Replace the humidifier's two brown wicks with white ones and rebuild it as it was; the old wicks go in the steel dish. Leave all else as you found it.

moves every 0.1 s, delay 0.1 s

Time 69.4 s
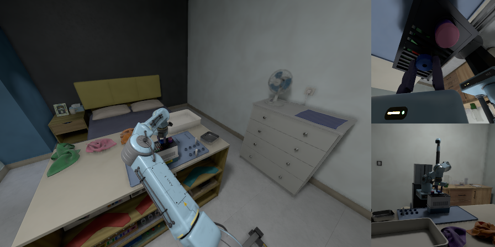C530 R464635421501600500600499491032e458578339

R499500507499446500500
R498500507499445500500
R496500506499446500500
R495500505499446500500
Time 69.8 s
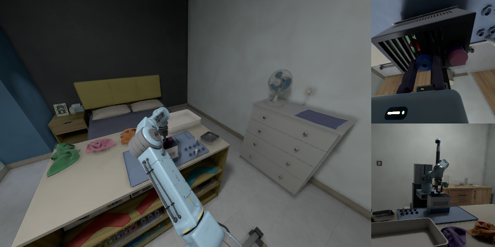C530 R463635424500600501575499566032e465572343

R494500504499446500500
R494500503498447500500
R493500501498446499500
R493500500499445499500
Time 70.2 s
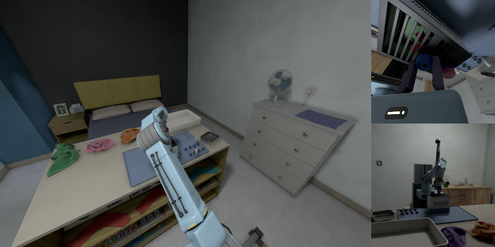C530 R460635425500600501504499600032e472569345

R493500498499446500500
R493500497499446500500
R494500495499446499500
R495500494499446499500
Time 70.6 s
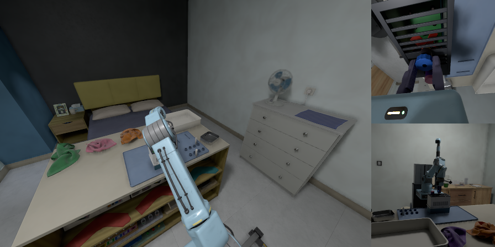C530 R457635424500600501430499571032e477566346

R496500493499446499500e508494500
R498500493499446499500e508494500
R499500492499446499500
R501500492499447499500
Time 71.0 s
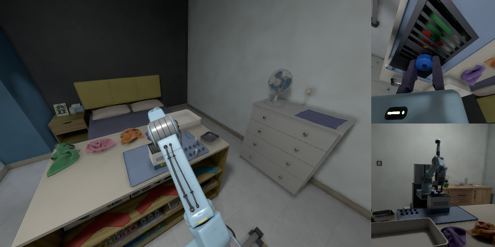C530 R456635421499600501400499498032e481563346

R502500493499446499500
R504500493499446499500
R505500494500446499500
R506500495500445499500
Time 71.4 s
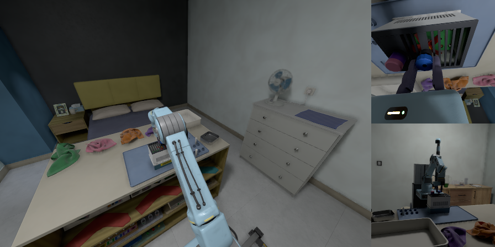C530 R457635418500600500433500426032e488559347

R507500496500445499500
R507500497500446500500
R508500499500446500500
R508500500500446500500
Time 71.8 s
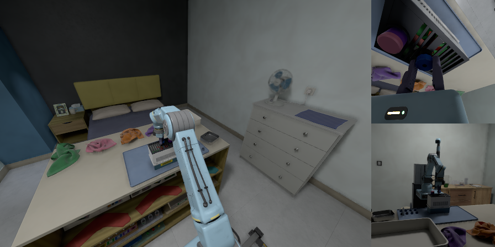C530 R460635417500600500508500400032e495557349

R507499502500447500500
R506499503500448500500
R505498504500449500500
R505499505499449500500
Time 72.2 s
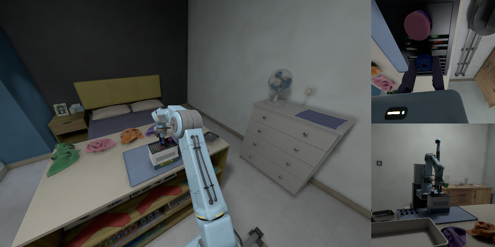C530 R463634419500600500576500436032e502558352

R504499505499455500500
R502498504500465500500
R501498502500479500500
hold
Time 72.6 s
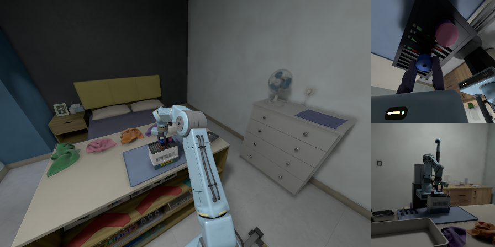C530 R464633420501600500598500483032e505560354

hold
R500493500
R499486499
R493481497500502500500
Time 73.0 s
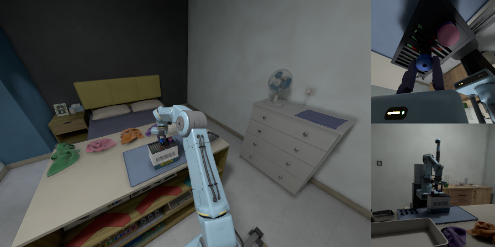C530 R464630420500600500599499484032e505559353

R486483495500504500500
R475490491500510500500
R465499487500516500500
R460508485500522500500
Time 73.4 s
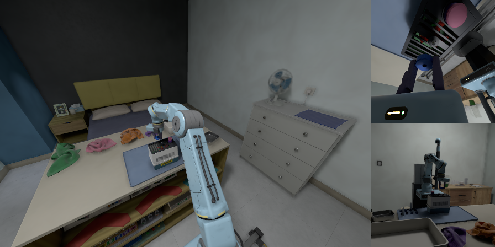C530 R454626417500600500595500470032e499559351

R460513486500527500500
R461516486500530500500
R462518486500530500500
R462519485501530500500
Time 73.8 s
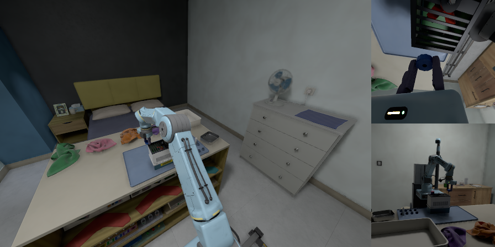C530 R437633410500600499574499433032e487563349

R464521486501530500500
R466525487500530500500
R468529488500530500500
R472532490500530500500
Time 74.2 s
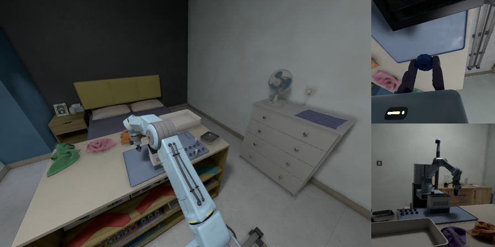C530 R422643405500600500537500407032e475569348

R475535490500530500500
R480539492500529500500
R485541494501526500500
R490539496501519500500
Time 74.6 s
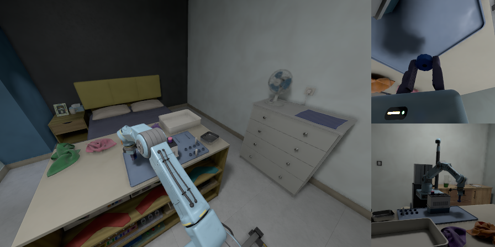C530 R413660401500600500495500400032e465579347

R494534498500512500500
R498525499500506500500
R500516500500503500500
R500506500
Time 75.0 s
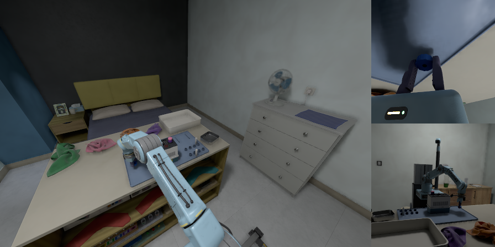C530 R411671401500600500483500401031e462585348

R500502500
hold
hold
R500503500
R500506500
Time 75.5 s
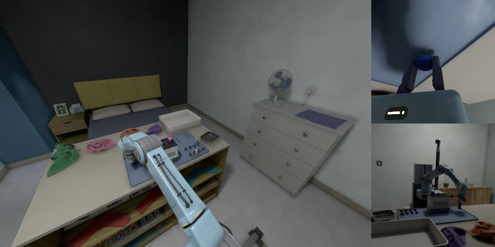C530 R411672401500600500483500401031e462586348

R500510500
R500512500
R500512500
R500510500
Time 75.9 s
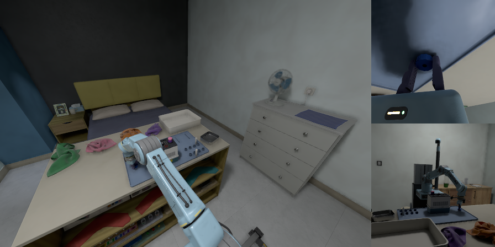C530 R411677401500600500483500401031e461589349

hold
R500503500
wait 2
R500503500500500500510
hold
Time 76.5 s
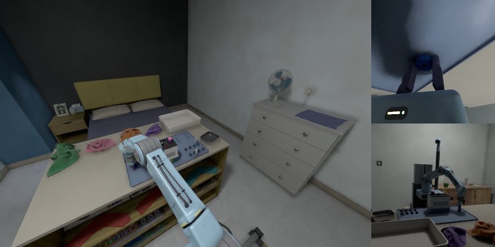C530 R411678401500600500483500401032e461589349

hold
hold
hold
hold
R500497498
